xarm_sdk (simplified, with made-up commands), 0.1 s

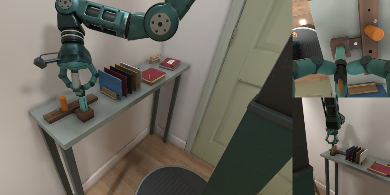R 366 289 114, 0 0 -100, 86 -52 0, 19, tips 0 -17 137, 15 9 137, -16 9 136. Base. Camera -99 470 412, 56 -61 -55, -70 -71 8
arm.set_servo_cartesian([365.8, 289.2, 114.3, 179.9, 0.1, 58.9])
arm.set_gripper_position(107)
arm.move_thumb(0.0, -17.1, 136.7)
arm.move_index(15.2, 8.8, 136.7)
arm.move_middle(-15.6, 9.0, 136.4)
base.move(0.0, 0.0, 0.0)

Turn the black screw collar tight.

arm.set_servo_cartesian([365.6, 288.4, 113.2, 179.9, 0.1, 46.4])
arm.set_gripper_position(62)
arm.move_thumb(0.0, -12.1, 136.7)
arm.move_index(10.2, 5.8, 136.7)
arm.move_middle(-11.6, 7.0, 136.4)
